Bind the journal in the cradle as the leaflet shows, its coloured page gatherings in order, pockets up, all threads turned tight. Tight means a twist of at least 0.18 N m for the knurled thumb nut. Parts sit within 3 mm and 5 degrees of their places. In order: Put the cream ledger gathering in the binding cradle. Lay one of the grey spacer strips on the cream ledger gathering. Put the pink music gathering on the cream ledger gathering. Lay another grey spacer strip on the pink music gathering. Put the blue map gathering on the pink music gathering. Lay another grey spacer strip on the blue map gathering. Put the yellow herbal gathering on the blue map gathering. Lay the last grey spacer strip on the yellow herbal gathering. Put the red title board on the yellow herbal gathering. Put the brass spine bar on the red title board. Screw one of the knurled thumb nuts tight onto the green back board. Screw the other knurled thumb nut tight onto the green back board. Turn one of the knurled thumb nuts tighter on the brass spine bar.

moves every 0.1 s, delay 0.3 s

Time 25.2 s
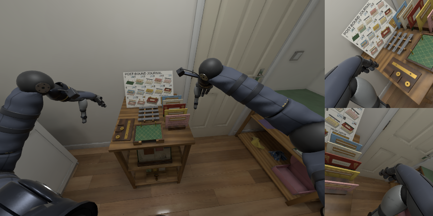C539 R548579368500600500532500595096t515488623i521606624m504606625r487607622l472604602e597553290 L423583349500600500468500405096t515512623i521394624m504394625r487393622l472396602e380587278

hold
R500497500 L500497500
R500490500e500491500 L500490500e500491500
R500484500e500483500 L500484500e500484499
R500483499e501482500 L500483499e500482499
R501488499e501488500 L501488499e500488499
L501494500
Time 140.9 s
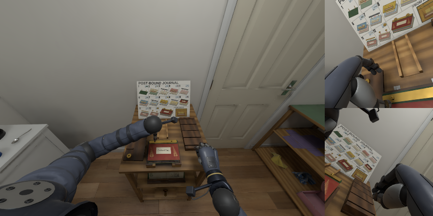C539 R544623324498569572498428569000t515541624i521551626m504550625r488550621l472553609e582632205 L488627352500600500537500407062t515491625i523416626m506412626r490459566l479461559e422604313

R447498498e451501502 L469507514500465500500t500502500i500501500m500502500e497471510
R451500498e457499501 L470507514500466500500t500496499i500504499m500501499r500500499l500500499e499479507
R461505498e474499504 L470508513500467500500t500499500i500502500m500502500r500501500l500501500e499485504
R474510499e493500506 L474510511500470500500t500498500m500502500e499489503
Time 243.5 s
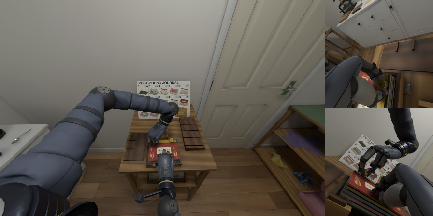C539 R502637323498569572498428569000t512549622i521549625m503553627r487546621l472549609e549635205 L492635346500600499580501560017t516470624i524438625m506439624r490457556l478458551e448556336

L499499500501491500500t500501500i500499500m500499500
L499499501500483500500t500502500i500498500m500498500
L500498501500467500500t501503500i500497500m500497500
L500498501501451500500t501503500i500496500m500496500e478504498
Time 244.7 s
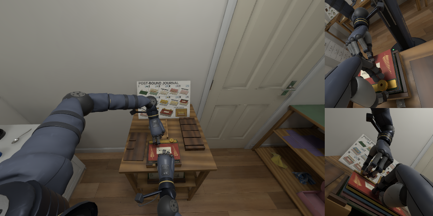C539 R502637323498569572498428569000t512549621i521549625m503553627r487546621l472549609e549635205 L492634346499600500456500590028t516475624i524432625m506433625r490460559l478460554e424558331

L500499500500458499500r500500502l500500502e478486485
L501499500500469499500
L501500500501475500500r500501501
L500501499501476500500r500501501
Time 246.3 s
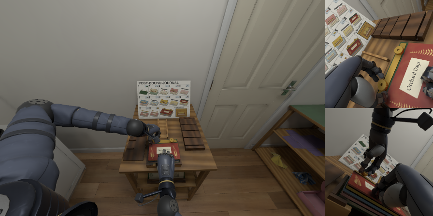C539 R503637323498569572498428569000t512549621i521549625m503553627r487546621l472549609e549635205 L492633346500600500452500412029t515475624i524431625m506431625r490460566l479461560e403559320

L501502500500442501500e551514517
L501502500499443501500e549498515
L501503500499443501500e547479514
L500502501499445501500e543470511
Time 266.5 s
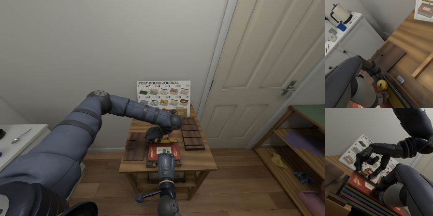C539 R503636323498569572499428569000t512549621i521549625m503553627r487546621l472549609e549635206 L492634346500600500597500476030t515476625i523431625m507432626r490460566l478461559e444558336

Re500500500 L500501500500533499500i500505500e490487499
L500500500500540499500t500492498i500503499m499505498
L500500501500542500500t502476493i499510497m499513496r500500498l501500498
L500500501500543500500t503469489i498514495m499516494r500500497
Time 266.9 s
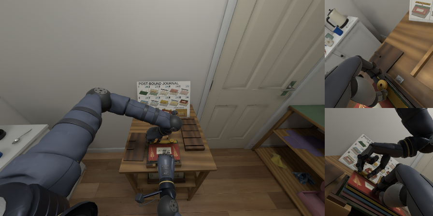C539 R503638323498569572499428569000t512549621i521549625m503553627r487546621l472549609e549635205 L492636346500600499593500463020t515472625i524436625m507437626r490460566l478461559e444556336

L499499501500543499500l501500497
L499500501500542499500m499515493r500500497
L500500501500542500500t502469487i497515494r500500497l501500497e461497488
Re500502500 L500500501500542500500t502466484i497517493m499517491e455506483
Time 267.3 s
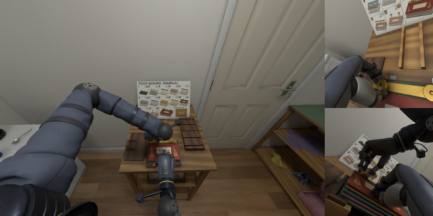C539 R503638323498569572499428569000t512549621i521549625m503553627r487546621l472549609e549635205 L492636346499600499553500415017t516470624i524437625m506438625r490460564l479461558e435551335

L500500501500543499500t503462481i497519492m500519490r500500497l500500498e451513478
L500499501500543499500t503461480i497520492l500500498
L500499501501543499500t502464483i497518493m501517492r500499497l500500498e467500480
L501500501500543499500t501468486i497516494m499516493l500499498
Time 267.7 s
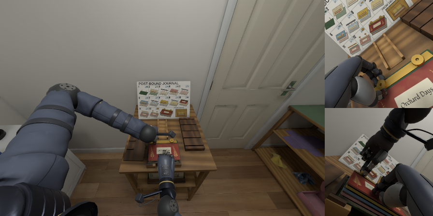C539 R503638323498569572498428569000t512549621i521549625m503553627r487546621l472549609e549635205 L492636346499600499491499400016t516469624i524437625m505439625r490460561l480461555e418550329

L501500500500541499500t501472488i497514495m499514494
L501499500500531499500r499499498
L501500501500520499500l500499499
L501500500500515500500t500470487i497516494m499515493r499499499
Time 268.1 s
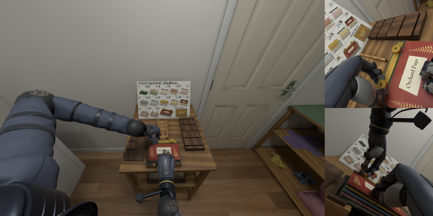C539 R503638323498569572498428569000t512549621i521549625m503553627r487546621l472549609e550635205 L492636346499600499432499427016t516469624i524437625m507439625r491459558l479461552e404550321

L501500500500514500500r500498499l500499499
L501500500500514500500t500466485i497518493m499516492e515479505
L500499501500513500500t501461480i497520491m500518490l500499500e511486503
L500499501500509500500
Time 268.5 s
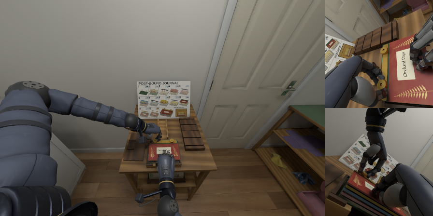C539 R503638323498569572498428569000t512549621i521549625m503553627r487546621l472549609e550635205 L492636347500600500410500455016t517469624i524437625m506439625r490458556l478459551e406542321

Li498521492
L501499501t500462481i499522491
hold
L501499501500501500500
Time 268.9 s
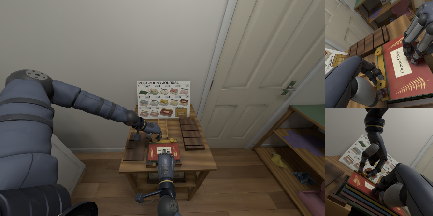C539 R502637323498569572498428569000t512549621i521549625m503553627r487546621l472549609e549635205 L492635346500600500404500472015t518468624i522436625m503441624r490457556l478458551e410536323

L501499501500506500500
L502500501500511500500t499462481i494519492m502518491
L502499501500515500500e485528496
L501499502501516500500e487531496
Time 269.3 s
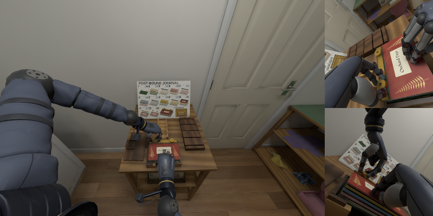C539 R503637323498569572498428569000t512549621i521549625m503553627r487546621l472549609e549635206 L492635347500600500404500473014t518468624i526438625m503441624r490457556l478458551e411536323

L501499503501521500500t498462481i497520492m505517491
L502499502500527500500
L502499501499520499500t498462481i498523491m504515491
L502499499499509499500m502514493
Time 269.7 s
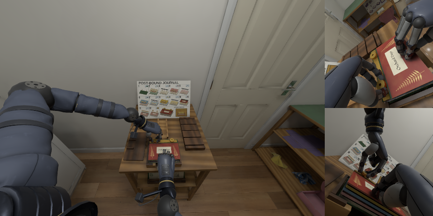C539 R503637323498569572498428569000t512549621i521549625m503553627r487546621l472549609e550635206 L492635346500600500400500492013t518468624i522437625m500443624r490457556l478458551e406545322

hold
hold
L501500497500513501500t499462481m499513493
L500500497500526501500e513506509
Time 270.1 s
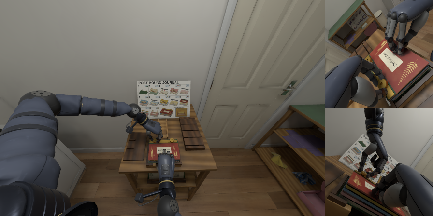C539 R503637323498569572498428569000t512549621i521549625m503553627r487546621l472549609e549635205 L492634347501600500402501519014t516468624i525437625m505443624r490457556l478458551e406552322

L500500497500531500500t507466483i494523490
L498499499500530500500t513481490i496519492m499517490
L496500502500519500500i498517493m499519490
hold
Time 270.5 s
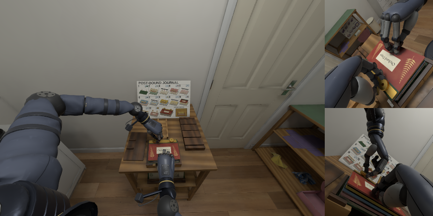C539 R502637323498569572498428569000t512549622i521549625m503553627r487546621l472549609e549635205 L493635347501600500407501537000t505449616i525440624m506445624r490457556l478458551e409554324

Lt510482490i497517493m497521489
Lt510482490
Lt510482489i496518492m497522488
Lt509482490
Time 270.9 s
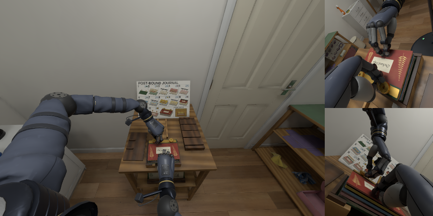C539 R502637323498569572499428569000t512549622i521549625m503553627r487546621l472549609e549635206 L493634346502600500421501562000t509446616i524444624m508442625r490457556l478458551e413556327

Lt508489495i495513495m498517491r500501502l501501501
L494501504500500501500t506509504i495497500m499503496r500502504l501503503
Lt504527507i498486502m501491499r500502508l501502507
Lt504530507i501484501m502489499r500501505l500501504
Lt505535508i500485501m501491500l500500503
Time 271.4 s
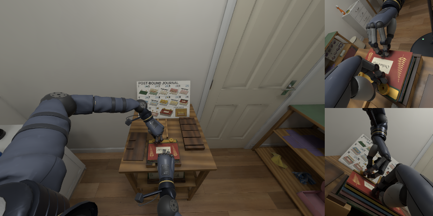C539 R502637323498569572499428569000t512549621i521549625m503553627r487546621l472549609e549636206 L493634346502600500421501562000t509446617i527448623m505442626r490457556l478458551e413556327

Lt505534506i499493500r500500502l500500502
Lt505533505i499499500
Lt505531504r500500502
L494505501t505532504r500500502l500500501
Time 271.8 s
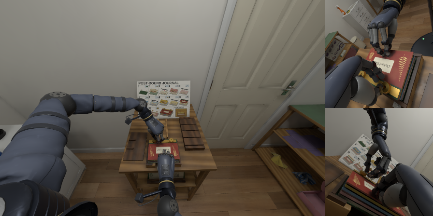C539 R502637323498569572499428569000t512549621i521549625m503553627r487546621l472549609e549636206 L493633347502600500421501562013t513459620i525431625m505432625r490459563l478460557e413556327

L492502501t505533503
L493499501t502515501r500501501
L499493500t497489500l501500501
L501494499500495500500t496482500
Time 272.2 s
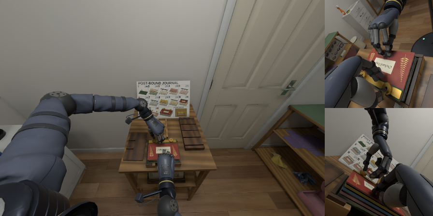C539 R502637323497569572499428569000t512549621i521549625m503553627r487546621l472549609e549636206 L493633347501600500421501562032t516477624i524430625m506430625r490459565l478461559e413556328

L500497500500488500500t497485499e491495496
L499500501499484500500
L499500501499484499500t499496500
L500501500500484499500
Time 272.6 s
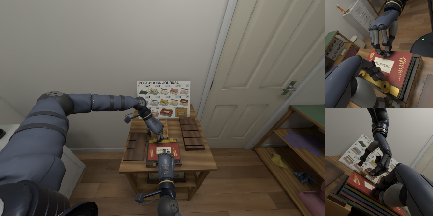C539 R502637323498569572499428569000t512549621i521549625m503553627r487546621l472549609e549635205 L492631346501600500419501559040t516485625i524430625m506430625r490460566l479461560e412555326

L500500500500484499500
L500500500500485499500e490494493
L500500500500485499500
L500500500500484499500
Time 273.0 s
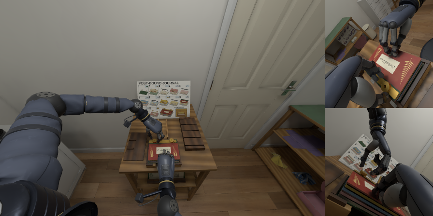C539 R503637323498569572498428569000t512549621i521549625m503553627r487546621l472549609e549635205 L492631347502600500407502538032t515477624i524430625m506430625r490460566l479461560e407554323

L499501500500484499500
L499503500500490499500
L500505500
L501507500
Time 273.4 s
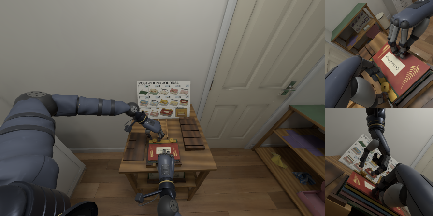C539 R503637323498569572498428569000t512549621i521549625m503553627r487546621l472549609e549635205 L492631347503600500401503515031t515476625i524430625m506430625r490460566l479461560e403552320

L501507501500500500500
L500506500
L500504500
L500502500
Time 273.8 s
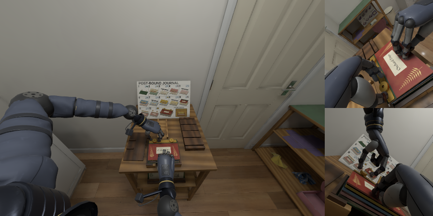C539 R503637323498569572498428569000t512549621i521549625m503553627r487546621l472549609e549635205 L492633346504600500400504506031t515476625i524430625m506430625r490460566l479461560e402552320

hold
hold
L499501500500500502500t500495500i500504500m500505500e505493503
L499501500500500504500e506491504
L500501500500501503500t500495500i500504500
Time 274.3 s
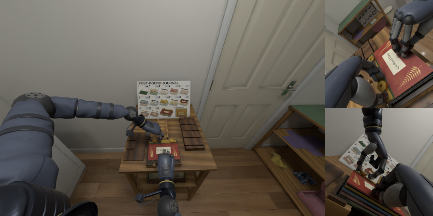C539 R503637323498569572498428569000t512549621i521549625m503553627r487546621l472549609e549635205 L492635346504600500400504506031t515476625i524430625m506430625r490460566l479461560e403553320

L500501501500504501500t501500500i500504500m500505500
L500501501500515501500i500504500
L501501501500526500500t500501500i500504500m500505500
L501501500500532500500t500493499i499502500m500502499e515510510
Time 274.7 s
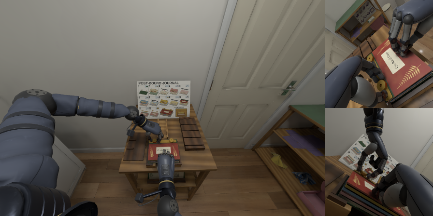C539 R502637323498569572498428569000t512549621i521549625m503553627r487546621l472549609e549635205 L492635346500600500400500506023t515473625i524434625m506435625r490460566l479461560e404550321

L500500500500534500500t501481495i499506498m500506497r500500498l500500498
L500500500499534500500t502472489i498512495m500510494r500500497
L500500500499534500500t501471489i498514495m500512494r500500497l501500497e526506513
L501500500500534500500i498516494m500513494r500500497
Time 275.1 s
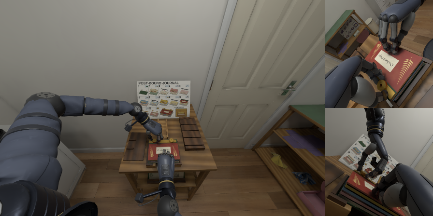C539 R503637323498569572498428569000t512549621i521549625m503553627r487546621l472549609e549635205 L492635347500600501408500539020t516472625i524437626m506438626r490460566l479461560e408554324

L501500499500532500500t498472489r500500497l501500498
L500500499500520500500t497472489m500512495r500500497l500500498
Lt496471488r500500497l500500498
hold
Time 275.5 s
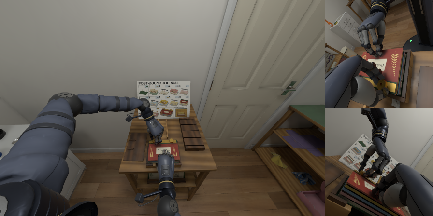C539 R502638323498569572499428569000t512549621i521549625m503553627r487546621l472549609e549635205 L492636347500600500439500579017t520469624i524436625m506439624r490460563l479461557e419558329

Lm500509496r500499497l500499498
L499500499500501501500t498478492i498512496m500507497r500500498l500500498
Lt499493498i499504499m500503499r499500500l501500500
L498500499500500500500t500501500i500499500m500499500r500500502l500500501
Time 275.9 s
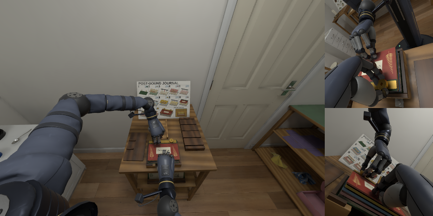C539 R502638323498569572498428569000t512549621i521549625m503553627r487546621l472549609e549635205 L492636347501600500454500589016t518469624i524436625m506441624r490460560l479460554e423559331

Lt500502500i500498500m500498500r500500502l500500502
Lt500502500i500497500m500497500
L499500500t500503500i500496500m500497500
Lt499504500i500497500m500494500r500500502l500500502
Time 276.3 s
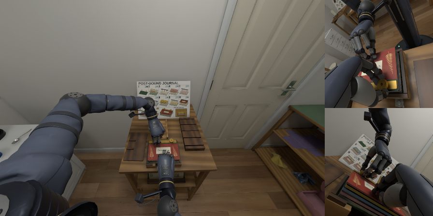C539 R502638323498569572498428569000t512549621i521549625m503553627r487546621l472549609e549635205 L492636347500600500455500589018t518471625i524436625m506440625r490460559l479460554e424559331

Lt498502500m501493500r500499504l501501503
Lm501496500l500501504
Li499500500r499499503
Lt499500500r499500502
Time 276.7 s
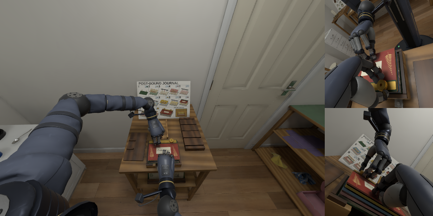C539 R503638323498569572498428569000t512549621i521549625m503553627r487546621l472549609e549635205 L492636346500600500455500589026t517474625i524432625m506435625r491460560l478460555e423559331

Lm500500501
L499500500500501500500r500500501
L499500500500504500500e504497502
L500501500500508500500e508497503
L501501500500510500500
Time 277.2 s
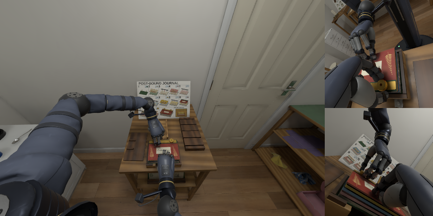C539 R503638323498569572498428569000t512549621i521549625m503553627r487546621l472549609e549635205 L492636346500600500455500589029t515475625i524431625m507431625r490460565l478461559e423559331

L500501501500509500500
L500501500500505500500
hold
hold
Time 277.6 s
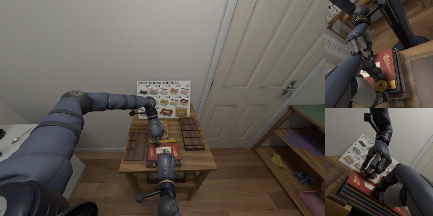C539 R503637323498569572498428569000t512549621i521549625m503553627r487546621l472549609e549635205 L492635346501600500464500593029t515476625i523431625m507431626r490459565l478461559e426557332

hold
Lt500494500i500504500m500506500
hold
Li500504500m500506500
Lt500500499i500504500m500506499
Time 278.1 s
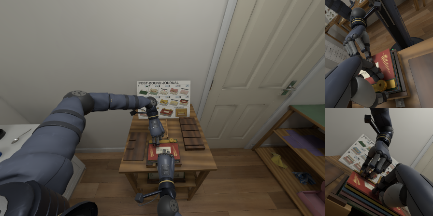C539 R503637323498569572498428569000t512549621i521549625m503553627r487546621l472549609e549635205 L492635346501600500469500595029t515475625i523432625m507431626r490459565l478461559e427558332

Li500504500m500501499
Li500505500
Lt500492498i500502499m499505498
Lt502479494i499508497m499511496r500500498l501499498
Lt503473491i498511495m499514494r500500497
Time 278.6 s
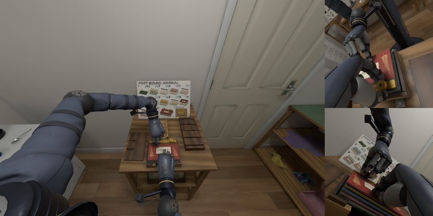C539 R502637323498569572498428569000t512549621i521549625m503553627r487546621l472549609e549635205 L492635346501600500469500595021t515473624i524437626m507437626r490459565l478461559e427558332

Ll501499497
L500500501500501500500t502475491i498511496r500500497
L500500501500502500500r500500497l501500498
L500500500500507500500l500500498
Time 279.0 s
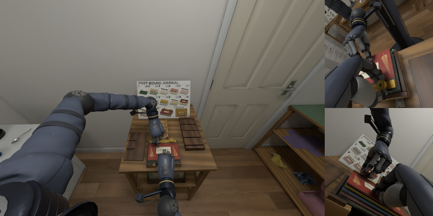C539 R503637323498569572498428569000t512549621i521549625m503553627r487546621l472549609e549635205 L492635346501600500469500595018t516470624i524438625m506438625r490459563l479460557e427558332

L500500500500514500500r500500497l500500498
L500500500500520501500t501474491i498512496m500514494l500500498
L500500500500523501500t501471489i498514495m500515494r500499497l500499498e520497505
L500500500500523500500t500468486i497516494m500516492l500499498
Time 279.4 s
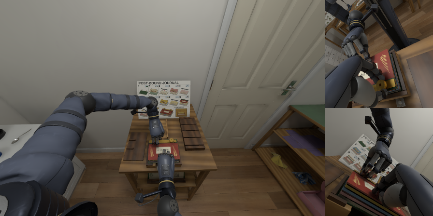C539 R503637323498569572498428569000t512549621i521549625m503553627r487546621l472549609e549635205 L492635346501600500476500597017t516470624i524438625m506438625r490459560l479460555e428558333

L501500500500523500500t498467485m499518492r500499498
L500500500500518500500r500499499l500499499
L500500500500509500500t495468486i498516494m499517492r500499499l500499499
hold
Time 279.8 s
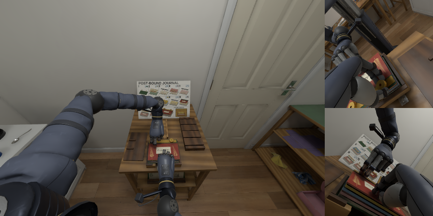C539 R502637323498569572498428569000t512549621i521549625m503553627r487546621l472549609e549635205 L492635346500600500510500600016t521469624i523439625m506439625r490459557l478459552e435558334

Lt493468486m500516492r499499499
hold
Lt495483494i499508497m500508496r500499500
Lt501500500i499500500m501500500r501500500
Lt501501500i500499500m500499500
Lt501502500i500498500m500497500r500501500
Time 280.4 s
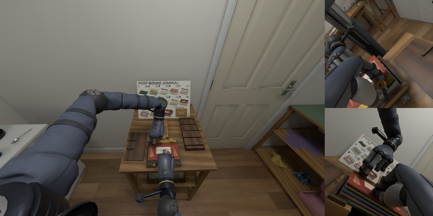C539 R503637323498569572498428569000t512549621i521549625m503553627r487546621l472549609e549635205 L492635346500600500522500598015t521469624i523438625m505440625r490457556l478458551e439558335

L500501501t499503500i500497500m500496500
Lt497504500i500494500m500493500r500501502l500501501
Lt495503500m501494500r500503503l501503503
Lt495502500i501498500r500501506l500501504
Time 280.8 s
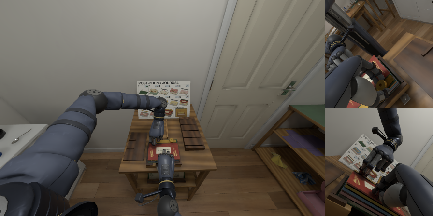C539 R503637323498569572498428569000t512549621i521549625m503553627r487546621l472549609e549635205 L492635346500600500522500598021t522472624i523436625m505437625r490458556l478458551e439558335

Lt496501500m501499500r500501504l500501503
L500500500500498500500r500500503l500500502
L500500500500490500500t498500500r500500502l500500503
L501500500500478500500r500500502e487499498
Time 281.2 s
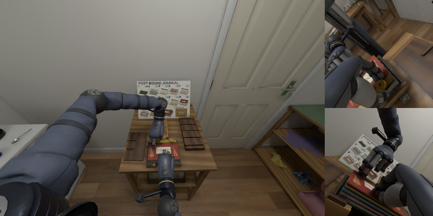C539 R503637323498569572498428569000t512549621i521549625m503553627r487546621l472549609e549635205 L492636346500600500522500598029t517475624i523431625m506431625r490460561l478460554e439558335

L501500501500470500500r500500502l500500502
L501500501500466500500r500500503l501501502
L501500501500465500500l501501502e472499492
L501500502500465499500
